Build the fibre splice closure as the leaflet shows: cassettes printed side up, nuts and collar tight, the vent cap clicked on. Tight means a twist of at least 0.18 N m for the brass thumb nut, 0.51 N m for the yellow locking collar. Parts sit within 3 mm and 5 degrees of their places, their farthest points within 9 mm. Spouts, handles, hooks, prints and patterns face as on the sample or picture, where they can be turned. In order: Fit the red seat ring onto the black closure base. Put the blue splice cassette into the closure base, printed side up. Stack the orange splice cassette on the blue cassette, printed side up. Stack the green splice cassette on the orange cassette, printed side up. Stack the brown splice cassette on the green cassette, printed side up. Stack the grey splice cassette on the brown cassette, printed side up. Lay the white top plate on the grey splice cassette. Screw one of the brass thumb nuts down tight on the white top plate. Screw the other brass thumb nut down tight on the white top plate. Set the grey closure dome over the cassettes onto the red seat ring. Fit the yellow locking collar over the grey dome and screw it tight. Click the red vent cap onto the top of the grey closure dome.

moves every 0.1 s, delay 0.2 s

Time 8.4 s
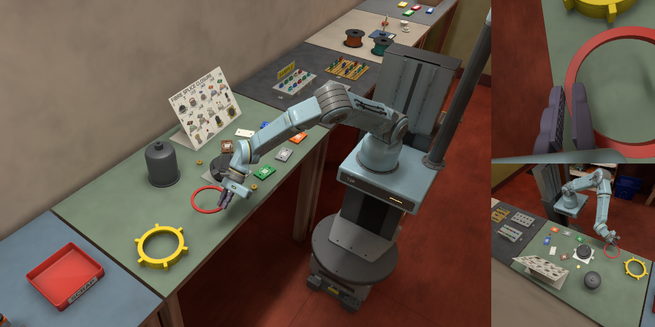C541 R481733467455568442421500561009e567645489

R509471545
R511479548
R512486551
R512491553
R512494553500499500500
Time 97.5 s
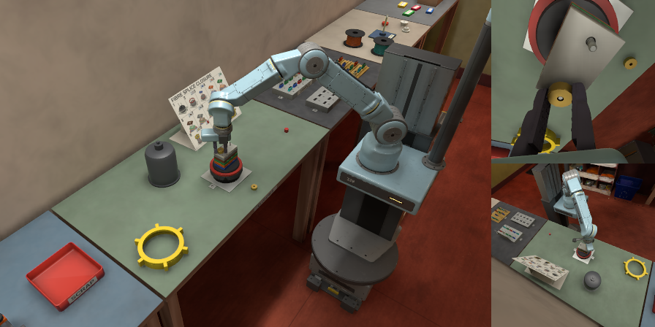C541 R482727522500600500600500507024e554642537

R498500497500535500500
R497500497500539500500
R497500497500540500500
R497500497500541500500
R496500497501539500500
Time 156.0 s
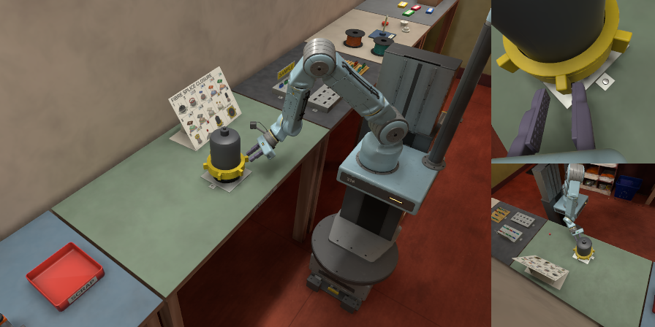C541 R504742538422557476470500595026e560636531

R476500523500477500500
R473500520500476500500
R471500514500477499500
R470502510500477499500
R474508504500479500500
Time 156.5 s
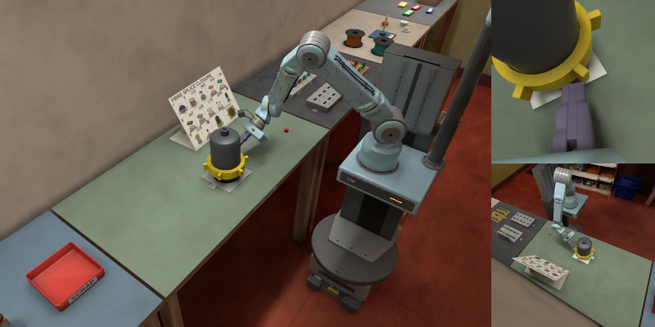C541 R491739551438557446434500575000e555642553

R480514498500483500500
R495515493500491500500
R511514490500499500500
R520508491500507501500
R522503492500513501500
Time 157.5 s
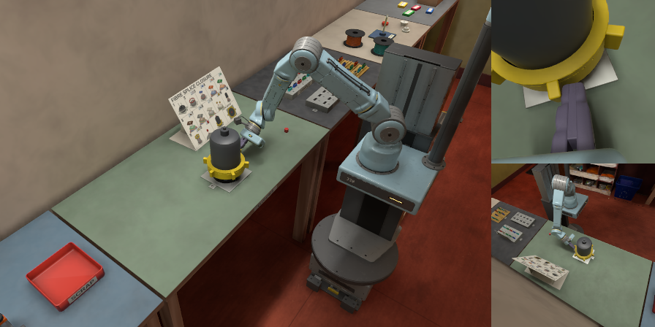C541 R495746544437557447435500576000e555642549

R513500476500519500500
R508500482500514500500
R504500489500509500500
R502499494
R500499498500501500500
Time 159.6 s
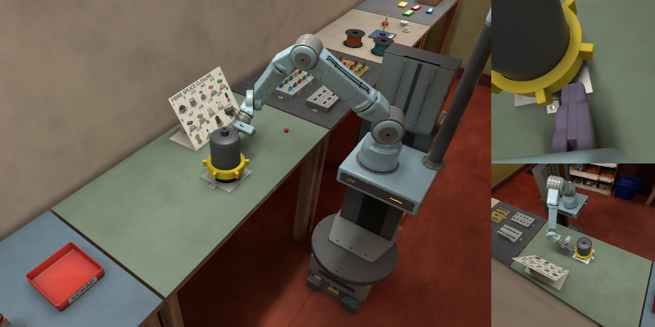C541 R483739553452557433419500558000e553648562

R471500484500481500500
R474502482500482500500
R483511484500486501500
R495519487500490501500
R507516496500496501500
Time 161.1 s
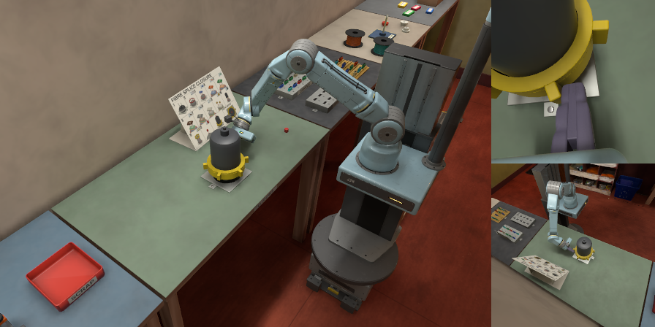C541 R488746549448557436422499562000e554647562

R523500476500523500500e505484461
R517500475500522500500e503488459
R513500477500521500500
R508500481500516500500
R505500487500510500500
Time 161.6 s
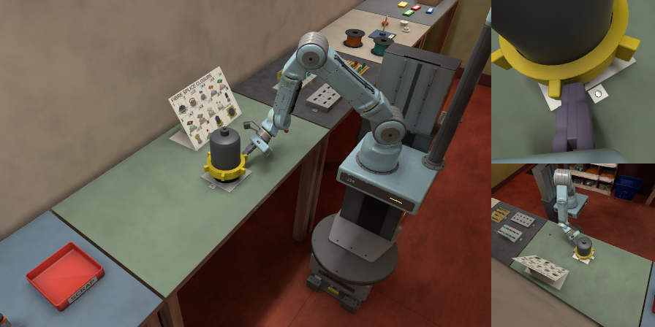C541 R501746537427557463454500589000e557638543

R502500493499505500500
hold
R499500499500500500500
hold
hold
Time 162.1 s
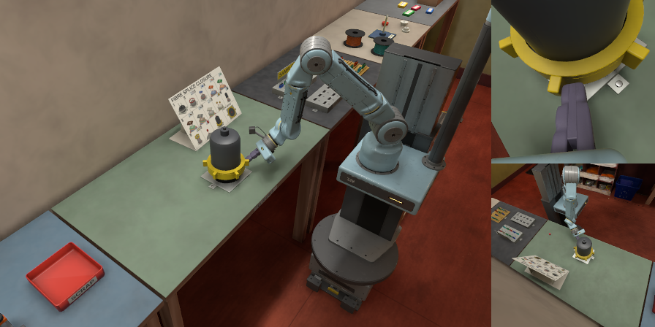C541 R503746533423557473467500594000e558638536

R502496503
R504491507
R501485517500494500500
R494483526500487500500
R486488531499483500500
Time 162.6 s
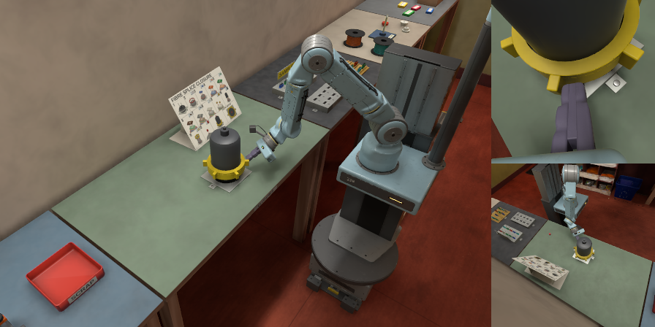C541 R504744534423558472465500594000e561635540

R480495529499480500500e501508549
R475499525500478500500e495516544
R470500522500478500500e489521533
R466500515500477500500
R464501510500477500500
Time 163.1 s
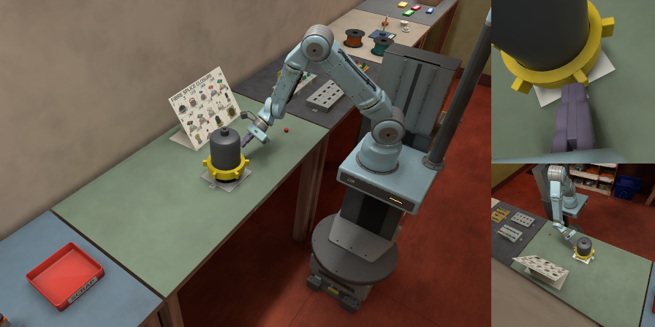C541 R494739549437557447435500576000e560640561

R464501503500477500500
R464501496501478500500
R466500491501479500500
R470500486500481500500
R472500483500482501500
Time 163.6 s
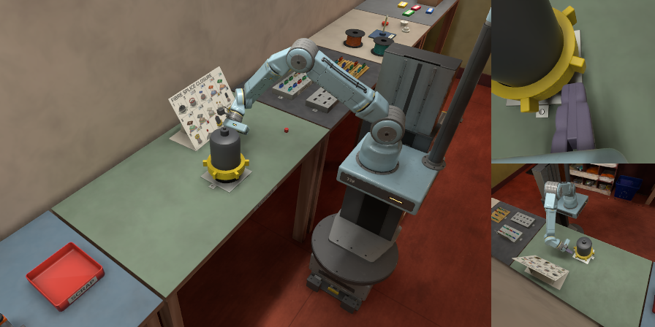C541 R475739552465558426410500544000e548658566

R479507483500485501500
R489517485500488500500
R502519492500493500500
R513512502500499501500
R520504511500507501500
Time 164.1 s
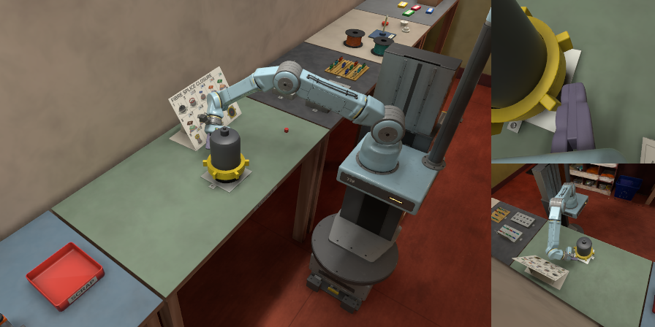C541 R464744544487558419401501516000e540676565

R523501514500514500500
R527500513500519500500
R530499509500521500500
R532499504500521500500
R533499499500522500500
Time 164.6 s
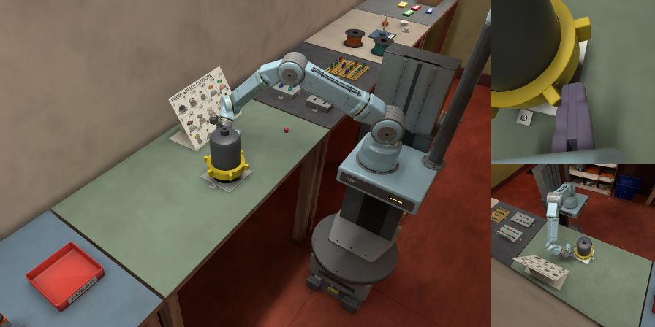C541 R476746549469557424407500538000e548659568

R533500494500522500500
R531500488499522499500
R528500483499522499500e509478475
R524500479500522500500e503482458
R519500477500522500500e501486453
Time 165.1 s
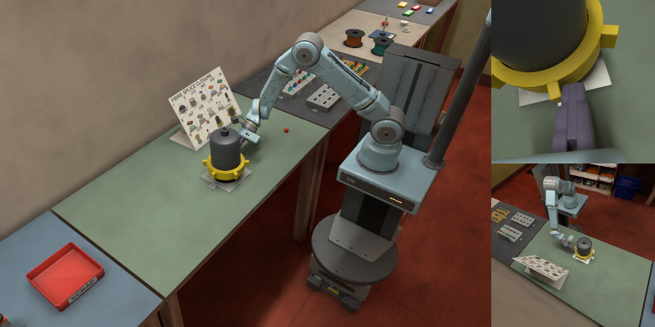C541 R492746547444557440427500569000e557645565

R515500476500521500500
R511500478500519500500
R507500482500514500500
R504500488500509500500
hold
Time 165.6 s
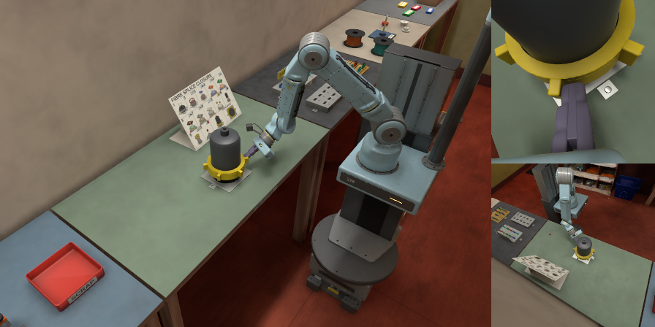C541 R502746536425557466459500591000e558638544

R500500498500501500500
R499500500
hold
hold
R500499500
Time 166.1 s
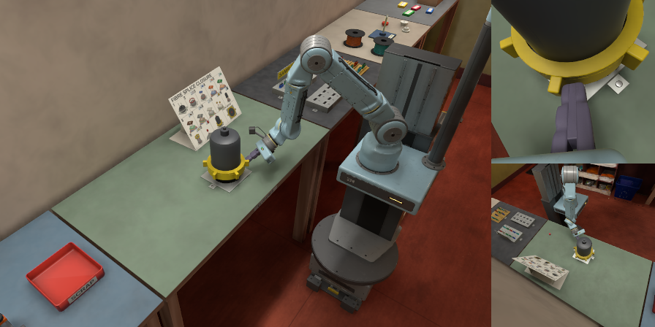C541 R503746533423558473467500594000e558637538

R503495503
R504490508500499500500
R499485519500493500500
R492483528499486500500
R486489531499482500500e507500547
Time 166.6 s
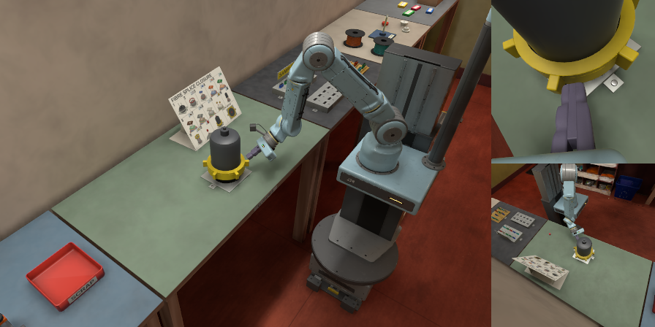C541 R504742536424558469463500593000e561634542

R481496527500480500500e500509547
R475500523500479500500e494516540
R471500520500479500500
R467500515500478500500
R464500510500477500500
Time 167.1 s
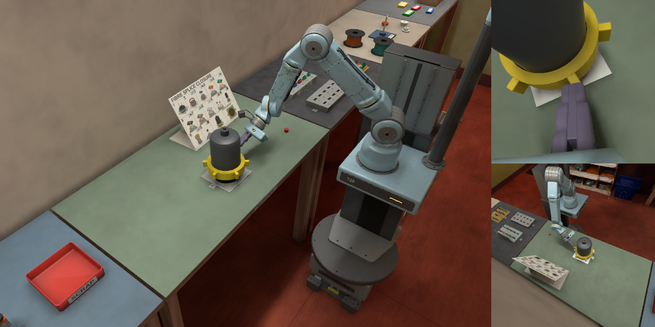C541 R494739549438557446435500576000e562637561

R464501503500478500500
R464501496500478500500
R466500491500479500500
R469500486501481501500
R472500483501482501500
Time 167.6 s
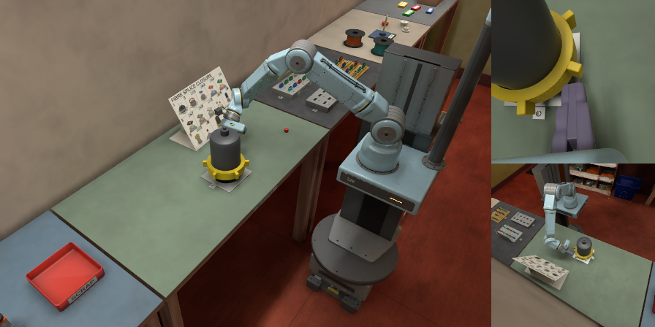C541 R473739551468557425408501540000e549659568

R479507483500484500500
R490518485500488500500
R502518493500494501500
R512512502500500501500
R520504510500507501500
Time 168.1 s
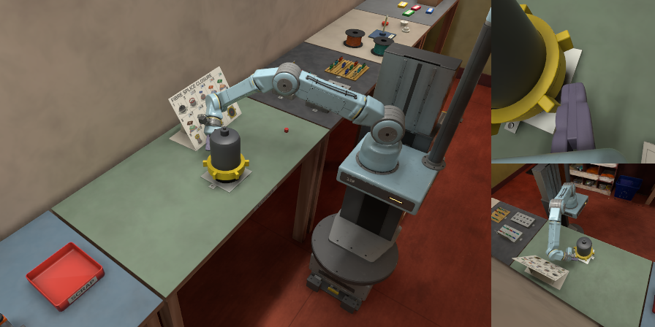C541 R465744544487558419401501516000e541675566

R524500513499514500500
R528500512499519500500
R530500509500521500500
R532499505500521500500
R533499499500522500500
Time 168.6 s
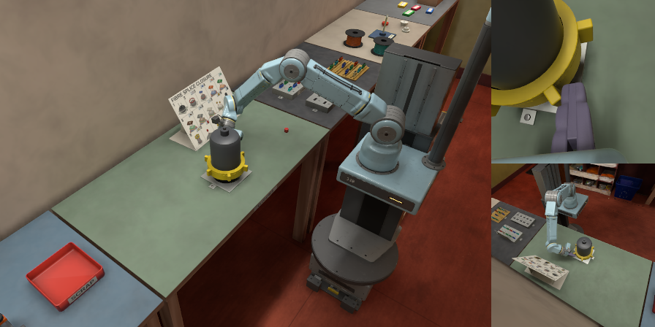C541 R478746549466557425409500541000e549659569

R533499494500523499500
R531500488500522499500
R528500483500521500500e509478475
R524500479500521500500e502482458
R519500477500522499500e498486447
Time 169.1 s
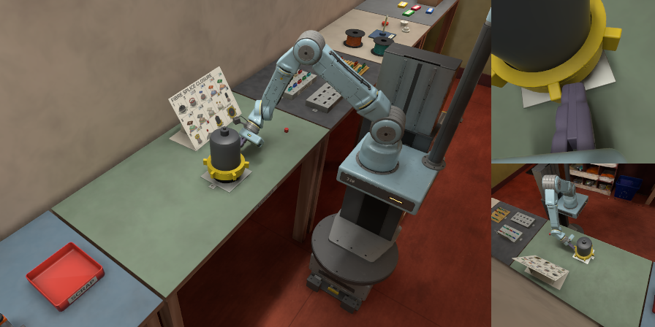C541 R495746545439557445433500574000e558643564

R515500477500522500500e498490444
R511500478500519500500
R506500483500514500500
R503500488500509500500
R501500494
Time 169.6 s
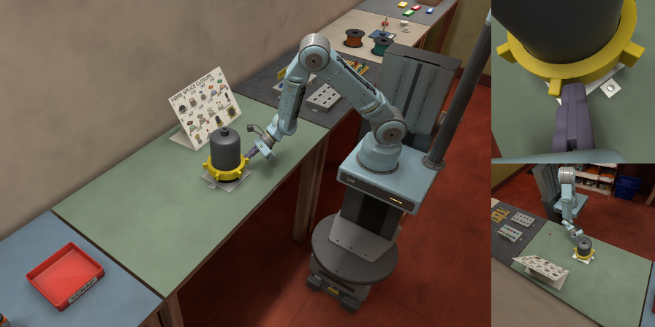C541 R502746535425558468461500592000e558638543

hold
hold
R500499501
R502495504
R504490508500499500500
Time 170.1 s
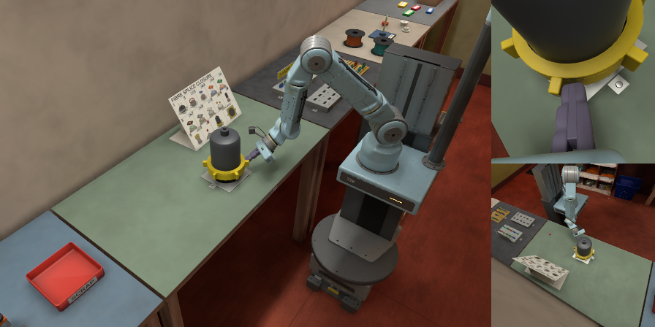C541 R503746533423558472466500594000e558637537

R500485518500493500500
R493483527499487500500
R485489531499482500500e506501546
R479496528500480500500e499510547
R473500525500479500500
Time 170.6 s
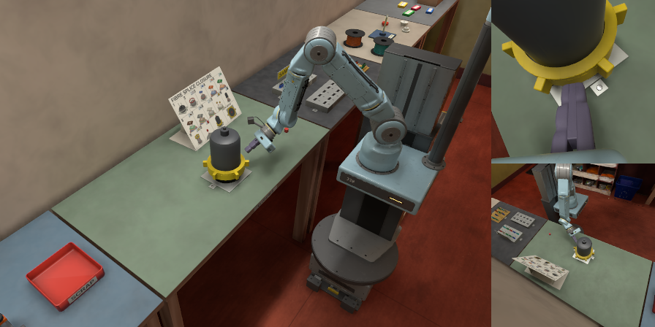C541 R502740542427557462454500589000e562634546

R470500520500478500500
R466501514500477500500e485528527
R463501509500476500500
R463501503500477500500
R464500495500478500500
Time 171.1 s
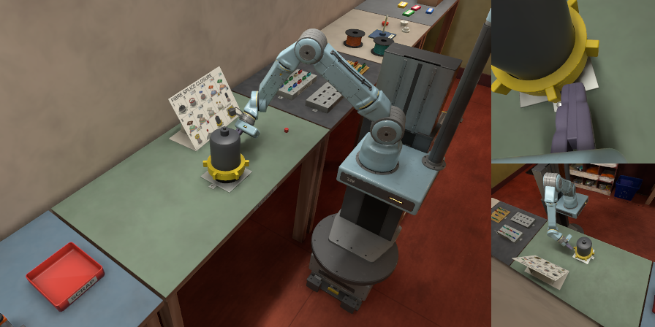C541 R486739552448557436423500563000e558643565

R466500490500479500500
R469500485501481501500
R473502482500482501500
R482510483500485500500
R492519487500489500500
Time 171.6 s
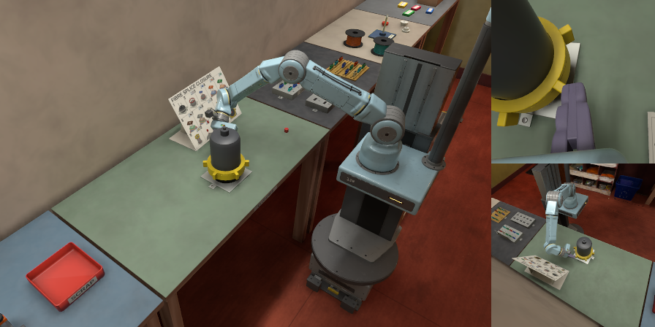C541 R466740547479557421403500525000e543668567

R505516495
R515510504500501501500
R522503512500510501500
R523500514500516500500
R526499512500518500500
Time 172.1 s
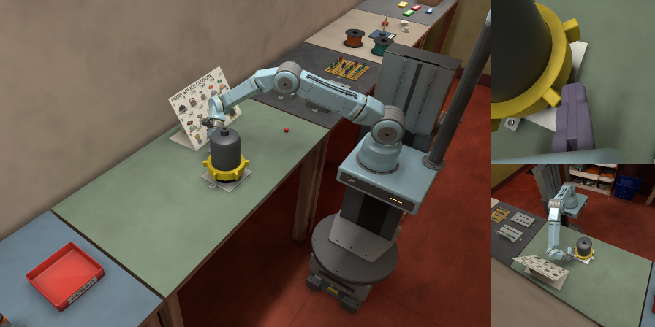C541 R469746546482557420402500522000e543671568

R526499508500517500500
R525499504500516500500
R524500501500516500500
R519500500500512500500
R513500499500508499500
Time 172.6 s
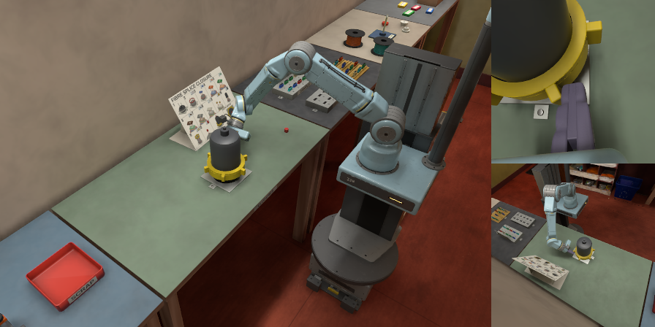C541 R483746550458557430414499551000e552653570

R506500499500504499500
hold
R501500500
hold
hold
R503500499500501500500
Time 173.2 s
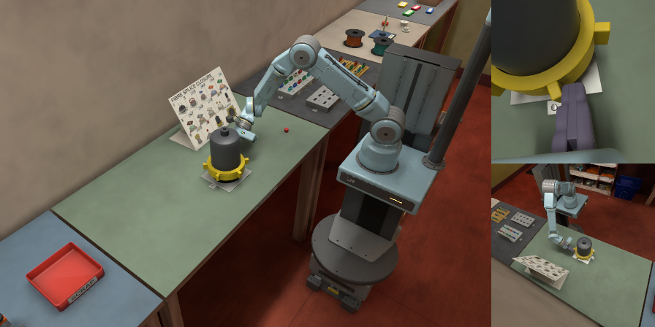C541 R486746550452557433419500558000e555650569

R507500498500504500500
R512500495500508500500
R515500493500510500500
R514500493500508500500
R510500494500506500500
R506500496
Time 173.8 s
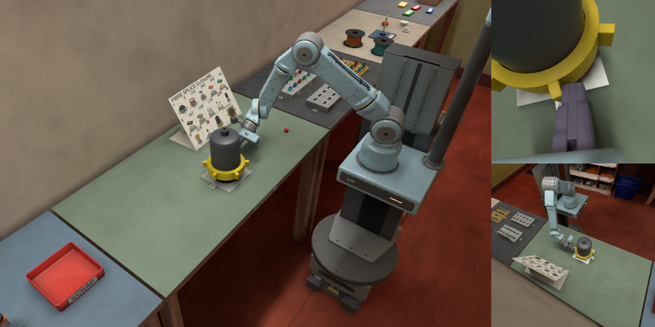C541 R490746548445557439426500567000e557646568

hold
hold
hold
R504500497499501499500
R505500496499502499500
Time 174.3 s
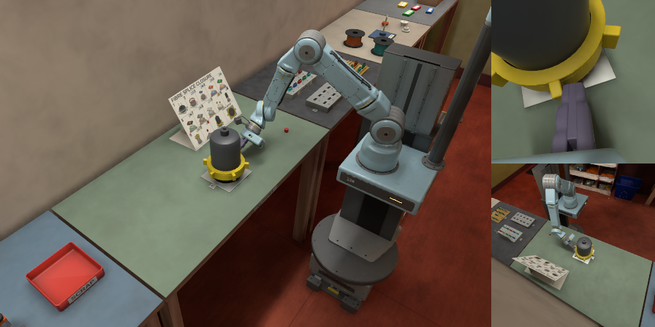C541 R493746547441557443430499571000e558644567

R507500494500502500500
R501499500500500500500
hold
R501500499
hold
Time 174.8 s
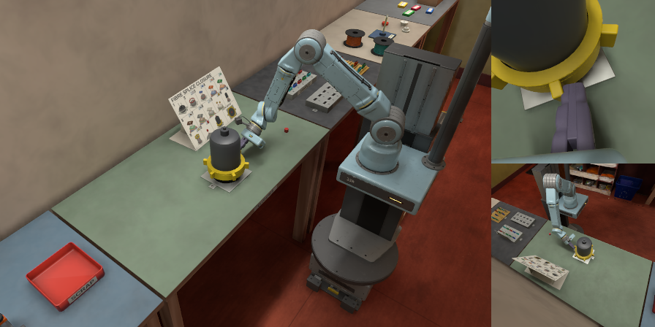C541 R493746547439557445433500574000e558644566

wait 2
R502499499500500500500
R502497504
R504494510
R513488520500502499500
R522486528501506498500
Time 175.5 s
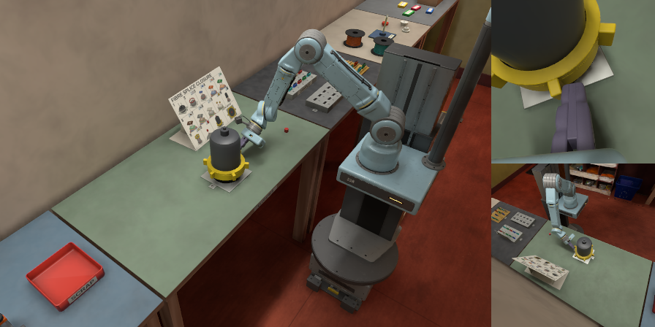C541 R494745549439557445433500574000e559643567

R531491533502512498500
R535498536502516497532
R537503536502518496500
R536505536502518496500e515490507
R535506535502518496500e513492508
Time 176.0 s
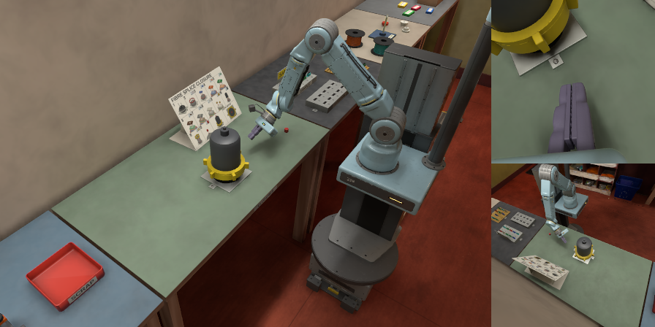C541 R510742567431562462452500588010e569634570

R536506535502518495500e511493507
R536505534502518495500e510494506
R537505535501518495500
R537506535501518495500
R536506534501518495500
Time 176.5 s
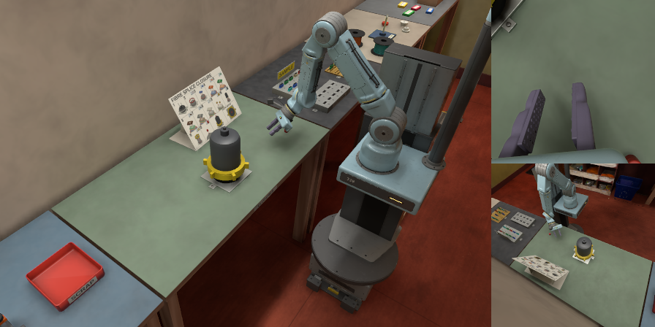C541 R530745586429569488484500599032e575631574

R534505532500517495500
R532504529500516496500e509499510
R523504521500511497500
R514503513500507498500
R506501506
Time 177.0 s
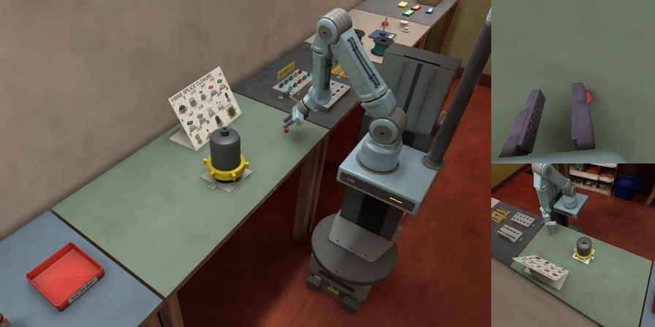C541 R547747602434574509513500599032e579630579

hold
hold
hold
R497506503500499500500
R494513506500498500500
R494521506500498500500
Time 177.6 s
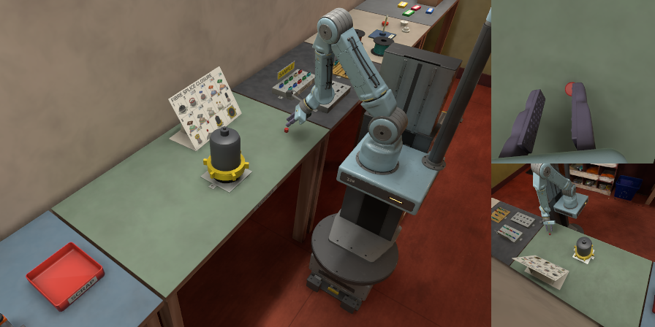C541 R548749604434575510515500599032e579631580

R496524504500498500500
R498520501
R499513498500500500468
R500505496
hold
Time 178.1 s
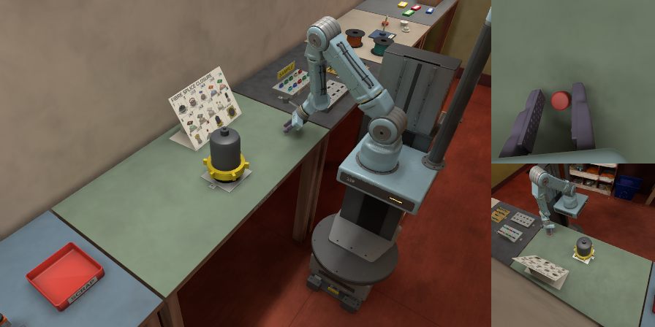C541 R546759605434575508513500599029e572641585

R500500499
hold
hold
hold
R499494499
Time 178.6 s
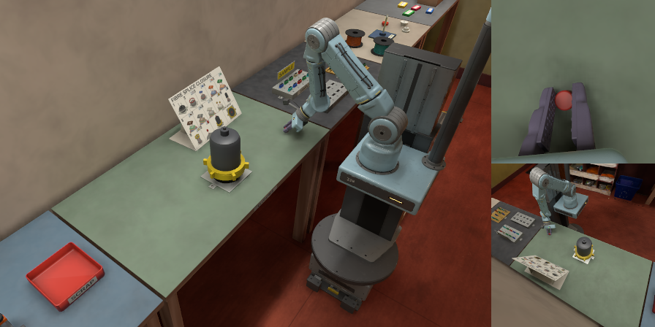C541 R546759604434575508513500599018e571641585

R496487497500499500500
R490477489500497500500e513478483
R484471481500496500500e516472474
R479467474500495500500e516470467
R474467470500494500500e516472465
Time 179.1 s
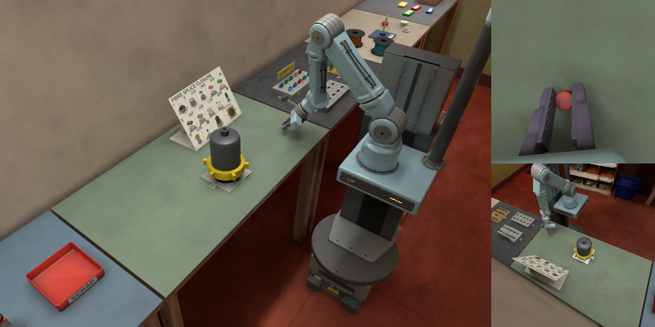C541 R542750600434575506509500600018e576633578

R472468467500494500500e516475467
R471469466500493500500
R471470466500493500500
R471471467500493500500
R471471466500493500500
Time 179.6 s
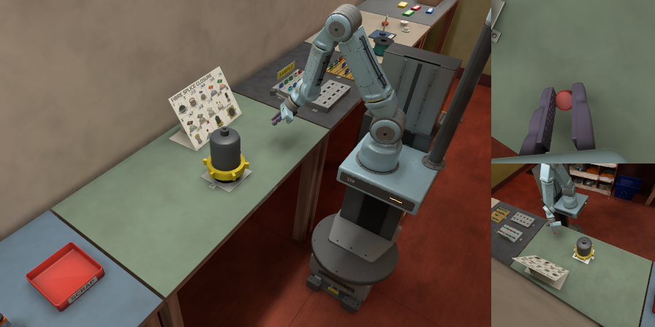C541 R528733583434575498497500600018e584620561

R472471466500493500500
R471471465500493500500
R471471466500493500500
R471471466499493500500e510495495
R472472466499494500500
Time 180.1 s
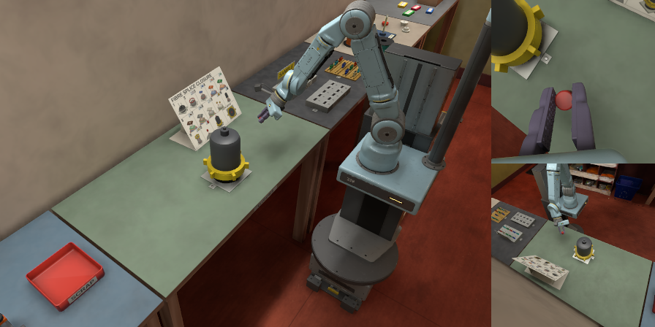C541 R512717564435575490484500599018e592614551

R471472467500494500500
R472473466500493500500
R472473467500493500500
R471473466499493500500
R471478466500493500500
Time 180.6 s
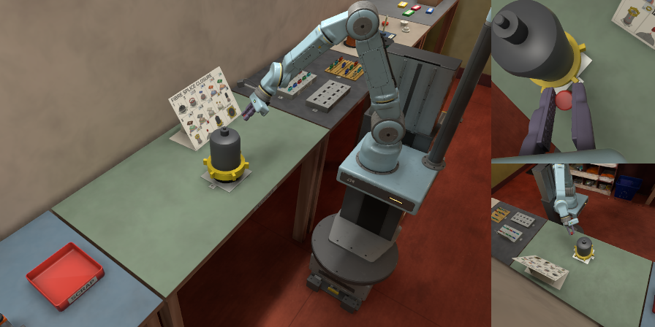C541 R498704548436575482473500596018e593614547

R474484469500493500500
R482493477500494500500
R490502488500496500500
R496504496
R499502499
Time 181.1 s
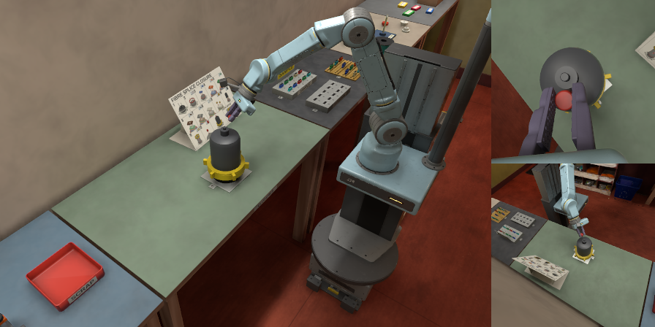C541 R485696532439575475462500592018e587616538

hold
hold
R494502497
R489505494
R488509494
R491509496
